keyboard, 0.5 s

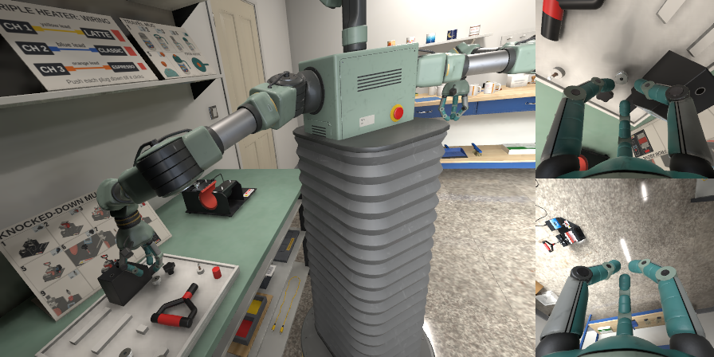R 751 276 1082, 0 100 0, -34 0 94, 14, tips 0 -15 147, 13 8 146, -13 7 146. L -423 459 579, 0 100 0, -69 0 -72, 33, tips 0 24 146, 21 -13 147, -22 -12 147. Base. Camera 1372, -6 38 92, 99 15 0

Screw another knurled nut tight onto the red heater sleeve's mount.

L> d5 f41 w3 x1
